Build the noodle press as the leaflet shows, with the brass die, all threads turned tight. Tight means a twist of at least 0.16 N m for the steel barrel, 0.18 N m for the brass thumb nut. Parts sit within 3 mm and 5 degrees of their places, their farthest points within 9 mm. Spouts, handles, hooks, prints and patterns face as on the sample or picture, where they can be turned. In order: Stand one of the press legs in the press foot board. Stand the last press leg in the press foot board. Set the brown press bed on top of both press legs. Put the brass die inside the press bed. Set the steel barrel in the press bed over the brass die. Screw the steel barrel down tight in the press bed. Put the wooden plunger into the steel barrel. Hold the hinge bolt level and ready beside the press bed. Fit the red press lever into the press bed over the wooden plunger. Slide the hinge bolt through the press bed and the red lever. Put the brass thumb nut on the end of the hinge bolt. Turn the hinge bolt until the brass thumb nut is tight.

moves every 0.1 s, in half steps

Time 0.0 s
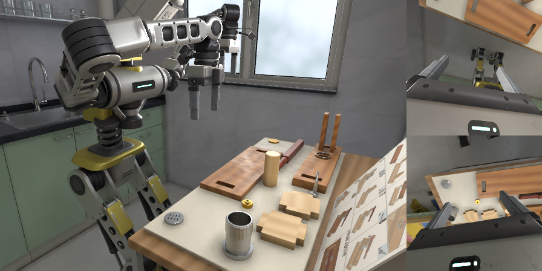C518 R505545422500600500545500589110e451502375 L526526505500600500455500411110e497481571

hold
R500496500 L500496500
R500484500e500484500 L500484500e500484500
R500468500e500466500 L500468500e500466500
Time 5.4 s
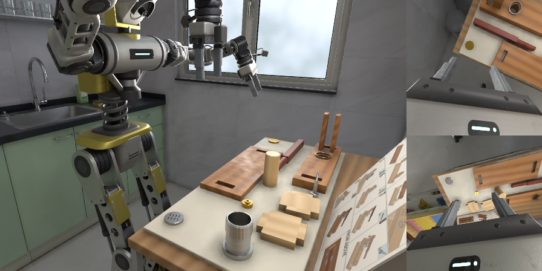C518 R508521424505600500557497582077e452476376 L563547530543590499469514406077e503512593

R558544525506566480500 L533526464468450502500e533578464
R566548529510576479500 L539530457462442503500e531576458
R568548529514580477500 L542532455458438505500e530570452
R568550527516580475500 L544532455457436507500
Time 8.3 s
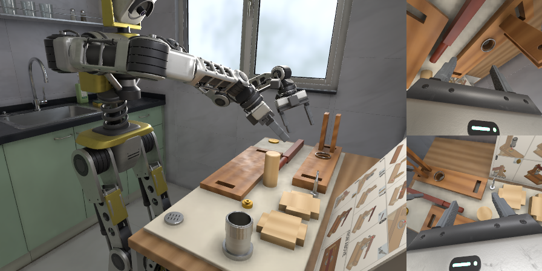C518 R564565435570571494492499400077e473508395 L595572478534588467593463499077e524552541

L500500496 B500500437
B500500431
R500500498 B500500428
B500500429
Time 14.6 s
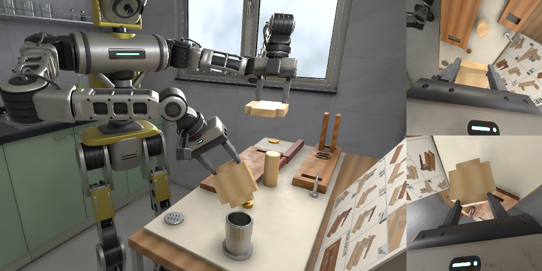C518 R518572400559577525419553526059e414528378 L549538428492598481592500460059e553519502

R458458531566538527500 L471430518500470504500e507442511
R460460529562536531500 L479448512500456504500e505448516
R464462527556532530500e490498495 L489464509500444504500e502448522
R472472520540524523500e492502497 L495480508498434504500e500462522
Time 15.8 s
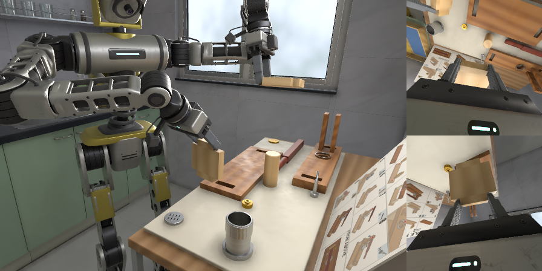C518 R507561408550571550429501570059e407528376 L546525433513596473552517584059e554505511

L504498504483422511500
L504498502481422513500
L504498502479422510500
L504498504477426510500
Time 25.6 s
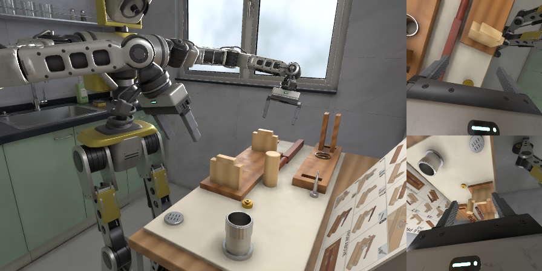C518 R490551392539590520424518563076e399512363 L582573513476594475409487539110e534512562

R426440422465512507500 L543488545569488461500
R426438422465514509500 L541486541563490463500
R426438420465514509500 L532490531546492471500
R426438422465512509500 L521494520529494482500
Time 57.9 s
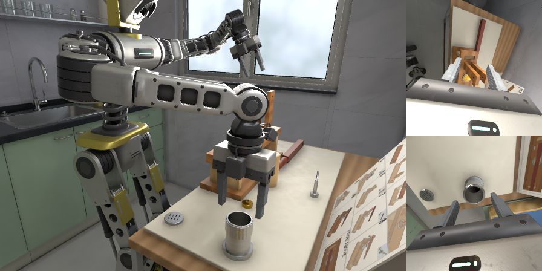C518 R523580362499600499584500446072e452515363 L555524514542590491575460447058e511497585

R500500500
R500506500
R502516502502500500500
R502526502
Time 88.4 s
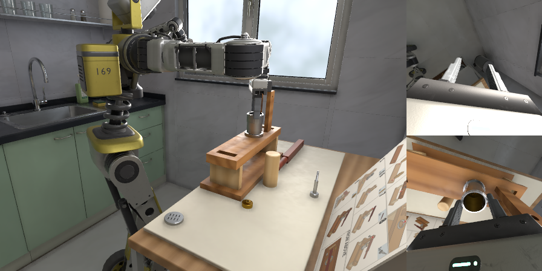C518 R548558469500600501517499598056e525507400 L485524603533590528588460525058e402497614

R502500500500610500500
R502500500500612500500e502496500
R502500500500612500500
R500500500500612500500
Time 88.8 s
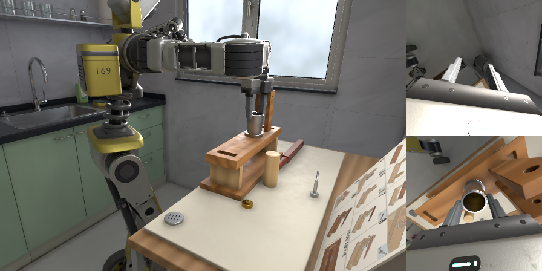C518 R548558469500600501585499553056e525507400 L485524603533590528588460525058e402496614

R500500500500612500500
R502500500498612500500
R502500500498610500500e502494502 Le500502500
R500500500500610500500
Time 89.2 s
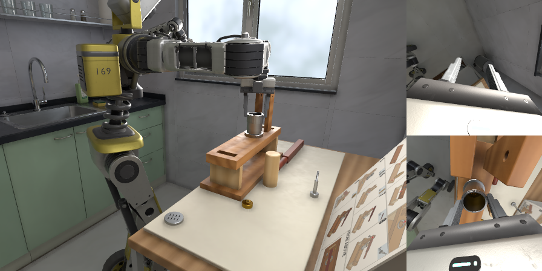C518 R548558469501600500596499473056e526507400 L485525604533590528588460525058e402497614

R500500500500612500500
R500500500500612500500
R500500500500612500500
R500500500500612500500
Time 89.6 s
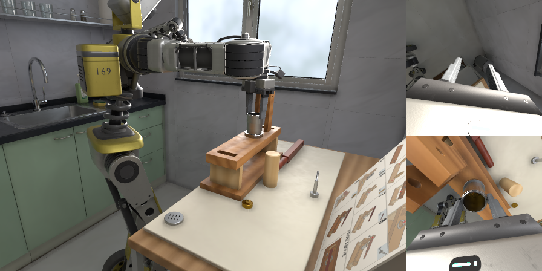C518 R548558469500600500544500410056e526507400 L485524604533590528588460525058e402497614

R500500500500612500500
R500500500500610500500e500494498
R500500500500610500500
R500500500500612500500
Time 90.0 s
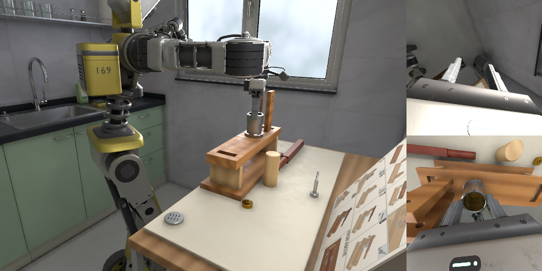C518 R548558469500600500464500407056e526507400 L485524603533590528588460525058e402496614

R500500500500612500500
R502500498498610500492
R500500500498586500500
R500500500498560500500
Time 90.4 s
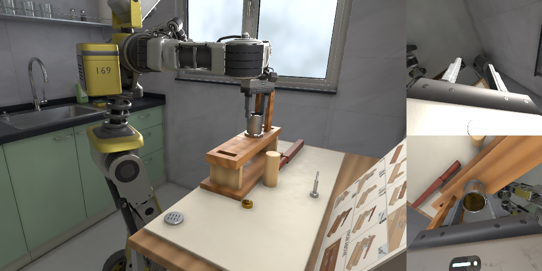C518 R548558469500600500413500451056e526507400 L485525603533590528588460525058e402496614

R500500500500532500500
hold
hold
R500500500500504500512
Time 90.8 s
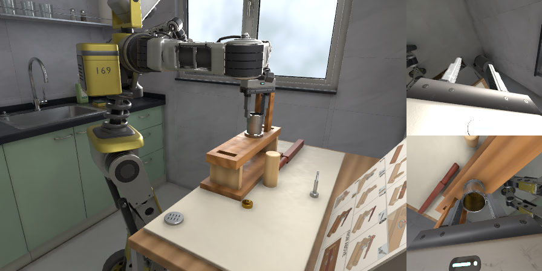C518 R548558469500600500409500458057e526508400 L485524604533590528588460525058e402496614

hold
hold
hold
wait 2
R500490500
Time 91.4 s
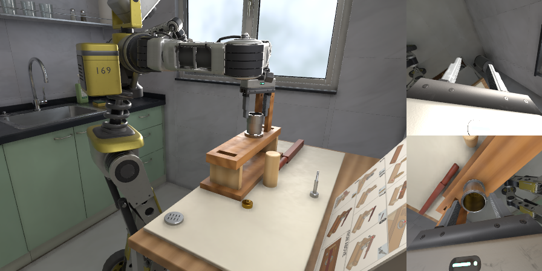C518 R548558469500600501409500459068e525508400 L485524603533590528588460525058e402496614

R500478496498500500500
R503468484496498500500
R509466465492498497495
R515484437483498491500
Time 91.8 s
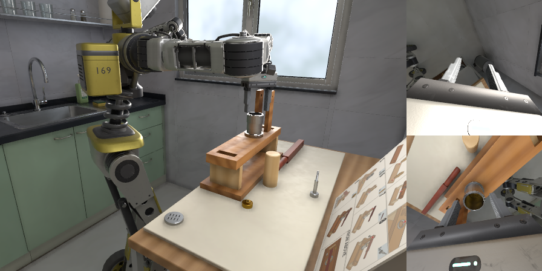C518 R549552465501600497409500459068e525506399 L485525604533590528588460525058e402496614

R520512417475496488500
R521544413473494488500
R518570419471496488500
R518582429471496486500
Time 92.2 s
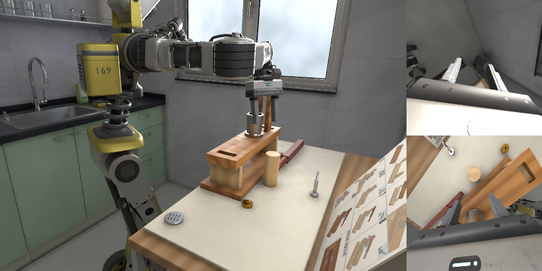C518 R553560447510597478410499456063e519508393 L485524603533590528588460525058e402496614

R517582439475496488500
R511564459485498493500
R508540479
R505518492
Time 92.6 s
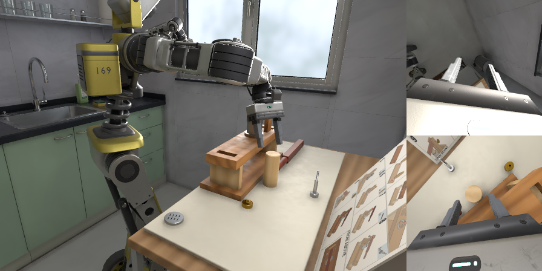C518 R556574437516593466411499454063e518510391 L485524603533590528588460525058e402496614

R500506498
hold
hold
R502508498
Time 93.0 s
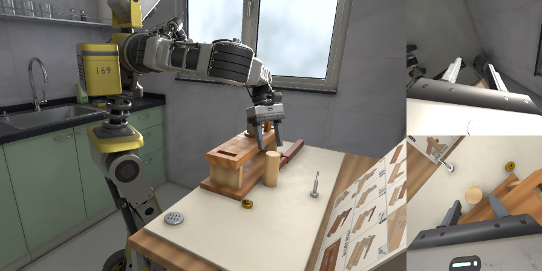C518 R556575437516593466411499454063e517510391 L485525604533590528588460525058e402496614

R504518494500498498500
R505528490
R505534486
R507534488
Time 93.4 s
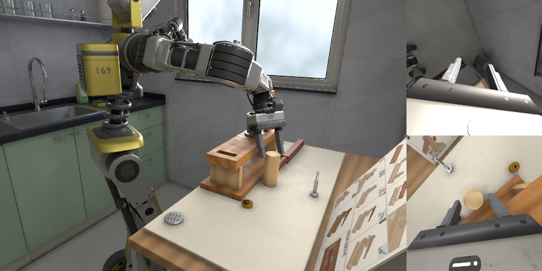C518 R557581435517593466411500454063e517511391 L485524603533590528588460525058e402496614

R505528490
R502518494
R502508496
R500504498
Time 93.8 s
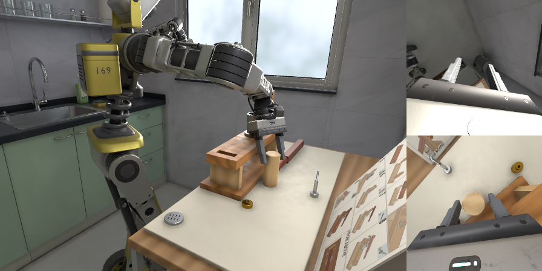C518 R558585434517593467411500454063e517511391 L485524603533590528588460525058e402496614

hold
hold
R500498502500500500460
R500498502500500500460
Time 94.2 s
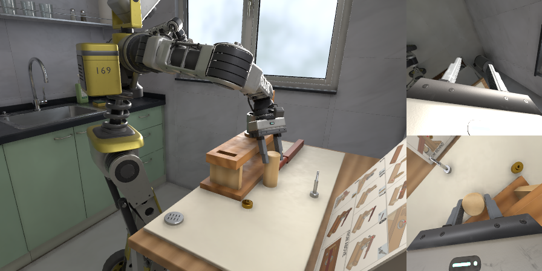C518 R558585434517593466411500454044e517511391 L485524603533590528588460525058e402496614

R500500500500500500460
R500500500500500500490
R500500500500500500490
R500500500500500500490
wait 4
R500490500
R502476500
R506450504
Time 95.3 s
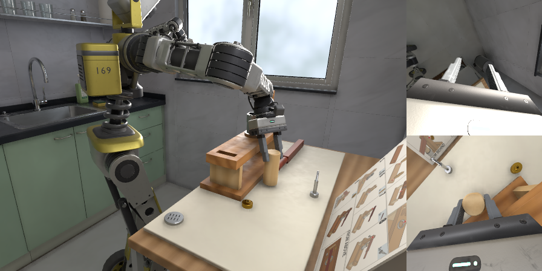C518 R558583434517593467411500454044e517511391 L485525603533590528588460525058e402496614

R509426511
R517406519
R522396524
R528392528
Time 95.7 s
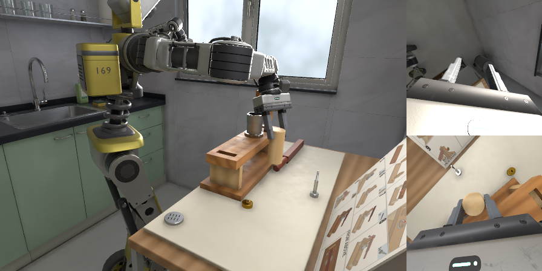C518 R561563437517593467411500454044e518509392 L485524603533590528588460525058e402496614

R528392528
R522396532
R515404535e529466536 Le500500500
R501420542e523444534
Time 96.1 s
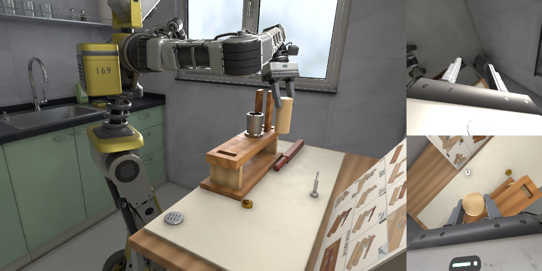C518 R566541444517593467411500453044e525504399 L485524603533590528588460525058e402496614

R486434547e516436529
R470452556e515442535
R455466565e515450539
R438482571e513450541
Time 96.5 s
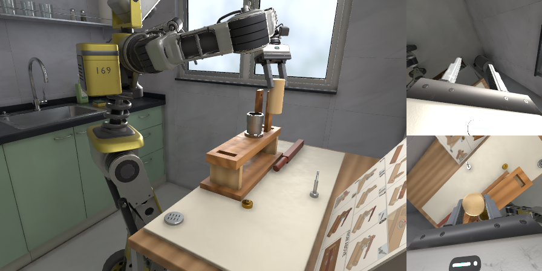C518 R560530456517592466411500454044e529492407 L485525603533590528588460525058e402496614

R430496573502500500500e509446543
R448510552e504456532
R472522526e501476518
R489518509e500490506
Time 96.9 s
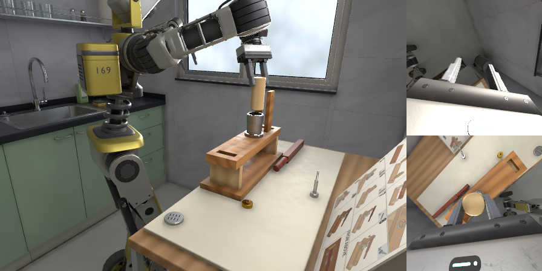C518 R549531467518593467411500454044e530483414 L485524604533590528588460525058e402496614

hold
hold
hold
R502504500
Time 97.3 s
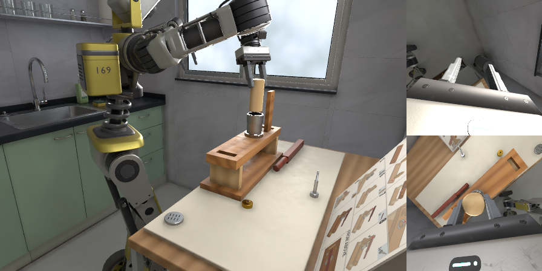C518 R549532468517593467411500454044e530482414 L485525603533590528588460525058e402496614

R502508500498500500500e498492504
R502508500e498490504
R500506502e498490502
R500514502e500496502
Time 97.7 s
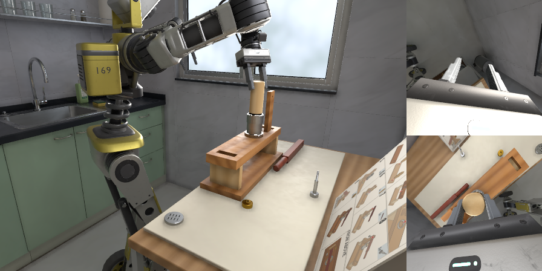C518 R549534468517593466411500454044e529481415 L485524603533590528588460525058e402496614

R500524500
R500538500
R500550500
R500552500
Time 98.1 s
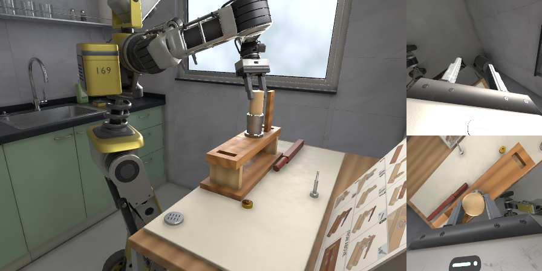C518 R549543468517592466411500454044e530483415 L485525603533590528588460525058e402496614

R500550500
R500542502
R500530502
R500516500
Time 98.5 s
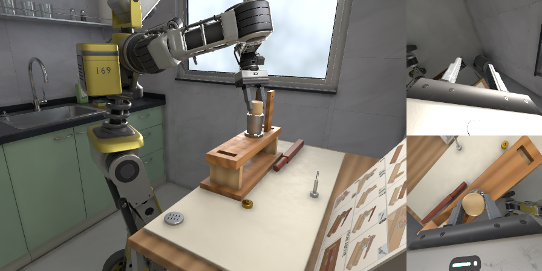C518 R549552468517592466411500454044e532487416 L485524603533590528588460525058e402496614

R500508500500500500516
hold
hold
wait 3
R500490504
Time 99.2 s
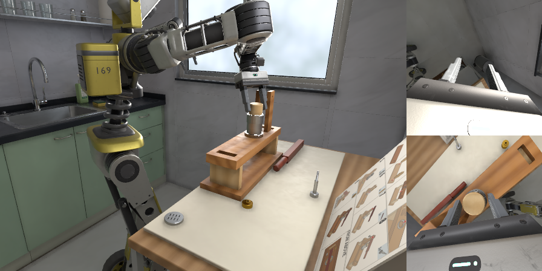C518 R549552468517592466411500454060e532487416 L485525604533590528588460525058e402496614

R497480508
R500466506
R506458500498504500472
R523462482494510500500e494484500
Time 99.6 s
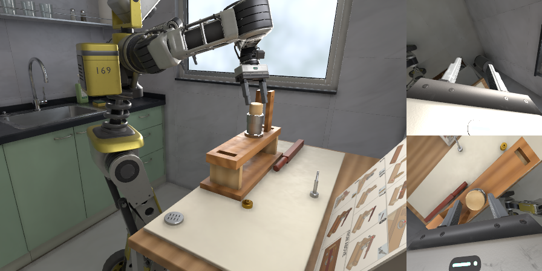C518 R549545469517592466411500455050e532485417 L485525604533590528588460525058e402496614

R541474461492512499500e491490487
R559494442490516499500
R568512431486520499500
R568530429484522499500
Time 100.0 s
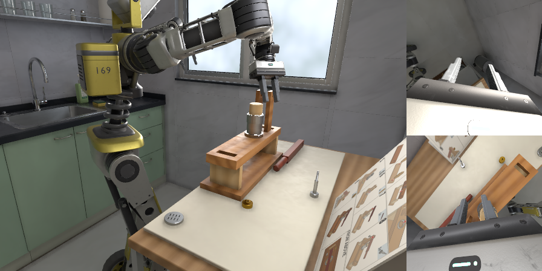C518 R561543457512589457406497466032e530485414 L485524603533590528588460525058e402496614

R563546433484522497500
R557562438484520497500
R550576446484520497500
R546586451482520495500e520528532
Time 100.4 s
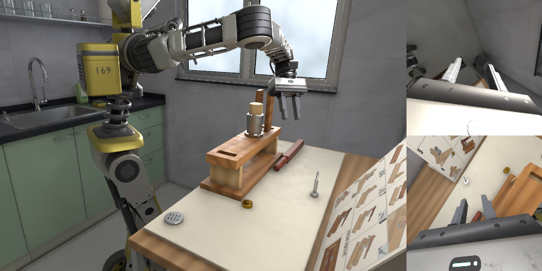C518 R573556444505583445402495482032e533491415 L485524603533590528588460525058e402496614

R544594453483520493500e523542538
R544596455483518493500e523556540
R542596455484518495500e519566540
R537590457486516495500e513572537 Le500500500
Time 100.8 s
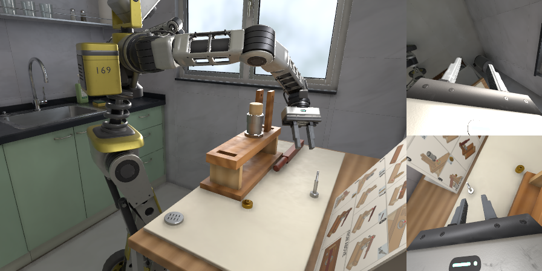C518 R583576433499575434400497498032e538502424 L485524603533590528588460525058e402496614

R529580458488512495500
R517558467492506495500
R506534478
R501514488
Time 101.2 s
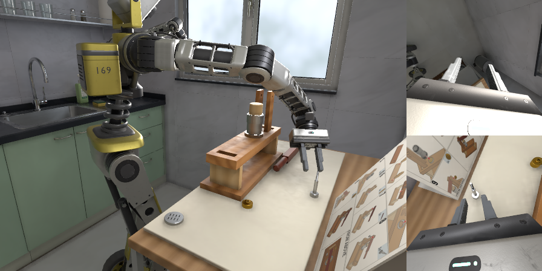C518 R587589426497571429400500504032e539512429 L485525603533590528588460525058e402496614

hold
hold
hold
R498504496500502500500
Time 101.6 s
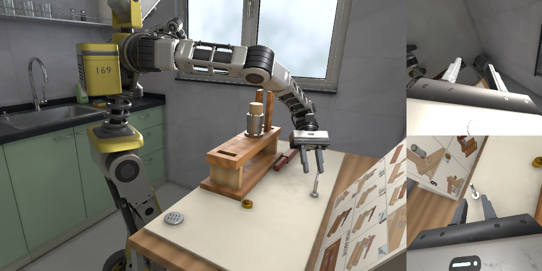C518 R587590425497571430400500504032e539512428 L485525604533590528588460525058e402496614

R499510490
R497518482
R498522476e495520486
R498524474
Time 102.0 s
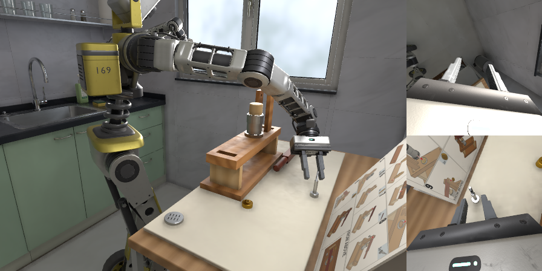C518 R586594421496571430400500505032e538515427 L485524604533590528588460525058e402496614

R498524476
R500522480
R499518482
R501512488
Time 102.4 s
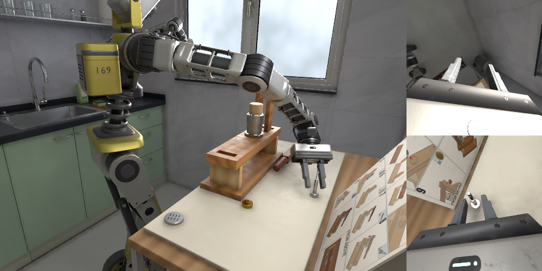C518 R586598417497571430400500505032e537518425 L485525603533590528588460525058e402496614

R500506496
R500502500
hold
R500500500500500500468
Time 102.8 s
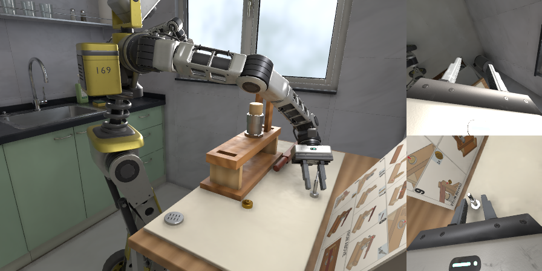C518 R586599416497571430400500505030e537518425 L485525604533590528588460525058e402496614

hold
hold
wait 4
L504502494496500498500
L509504483492500495500
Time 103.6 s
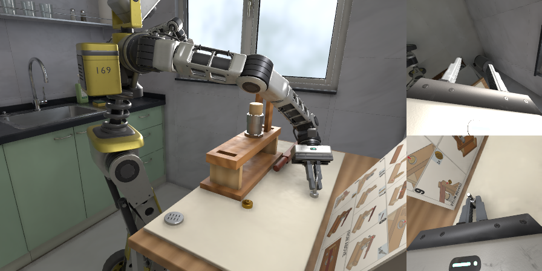C518 R586599416497571430400500505009e537518425 L485525603534590527588459526058e402496614

L514506473487500493500
L521506460481500490500e504498500
L526508448475498488500e504496500
L529506436469496486500e504496500
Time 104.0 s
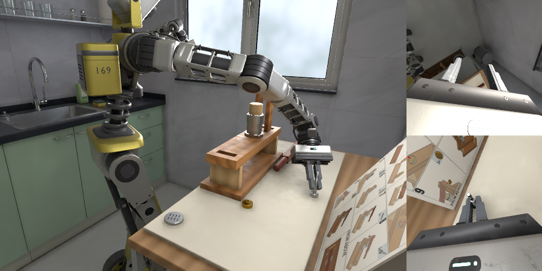C518 R586599416497571430400500505009e537518425 L489526595540590515585457532058e403496614

L532504424461496485500e506498500
L533500412455494484500e508498501
L531494404447492486500e508498501
L528488396439488487500e510498499
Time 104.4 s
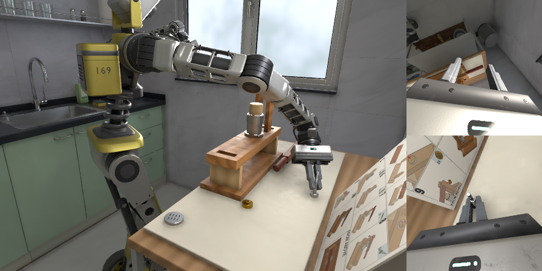C518 R586599416497571430400500505009e537518425 L496526576550586487578462550058e405495614

L526478392433486491500e512498499
L525468390426484494500e508498501
L522456391420480500500e510498501
L518446397415476506500e512498499
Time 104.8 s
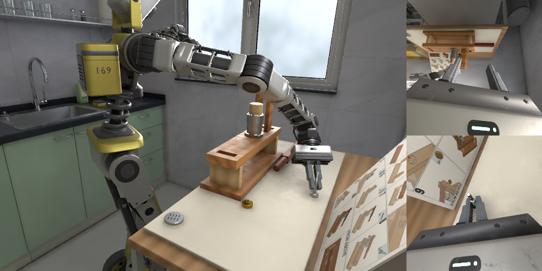C518 R586599416497571430400500505009e537518425 L502519552557566451569494572058e408495614

L519438407411474511500e514498499
L520430421406474517500e514498499
L523426440404472523500e514498499
L525428458404470527500e514500499
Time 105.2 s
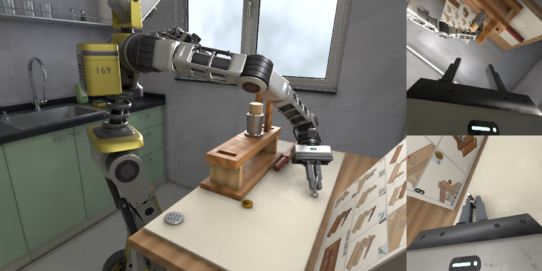C518 R586599416497571430400500505009e537518425 L506505535563532429550553568058e411494614

L530430476404470529500e514500499
L534438497403470533500
L539448515405468535500
L540464531407466537500
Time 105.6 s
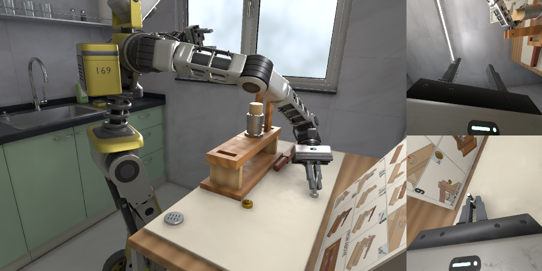C518 R586599416497571430400500505009e537518425 L513491533576498435519596520058e414493613

L539478543409466535500e516498497
L538494555413464533500e516498497
L533510563419464532500e512494497
L527522566425462530500e512494497
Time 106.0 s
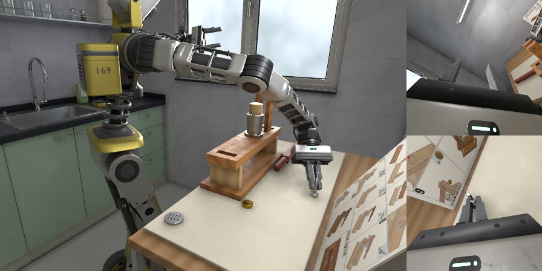C518 R586599416497571430400500505009e537518425 L521490544592486464497590457058e417492613

L519532568430462529500e512494497
L511542567436462525500e510498499
L505546565444462522500e512496497
L498548558450464518500e512492495
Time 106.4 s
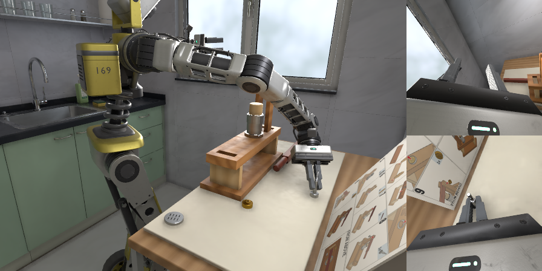C518 R586599416497571430400500505009e537518425 L524498559600495496500559419058e420492612

L492546552459466515500e510494497
L488542547465468513500e508498499
L487538539471472512500e508498499
L488532531477478510500e506498498
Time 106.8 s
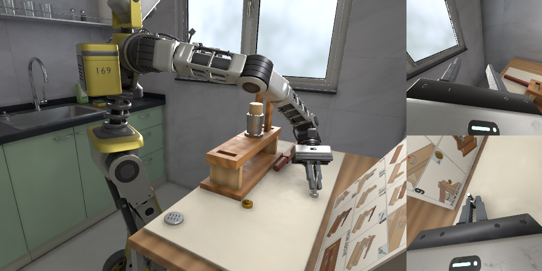C518 R586599416497571430400500505009e537518425 L522508569598508519516535407058e421491612

L488526525481482507500e504498498
L488520519488486505500
L493512512494490504500
hold
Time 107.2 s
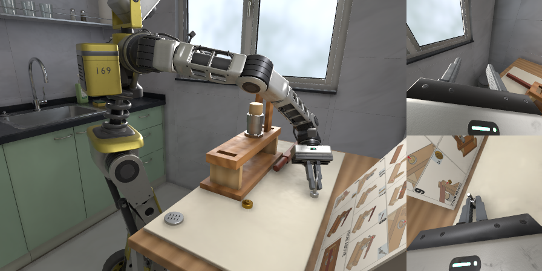C518 R586599416497571430400500505009e537518425 L520512573595515529524526407058e422491612

hold
R500498500 L500502498498502500484
R500488500 L507512488492506497500
R500474502 L514526473484512495500
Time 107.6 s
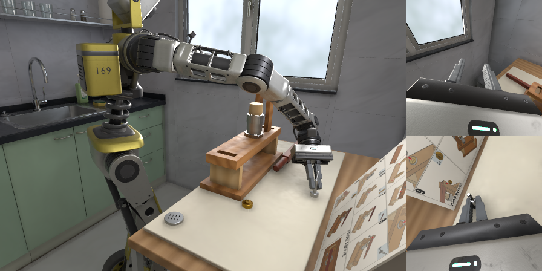C518 R586598416497571430400500505009e537517425 L520513572595515527523523406042e423492612

R501454516 L528548448471524492500e522540502
R501438534 L538566427457534489500e528564500
R501428560 L543576415449538490500e532580498
R502424580 L543580411446542494500e531586492
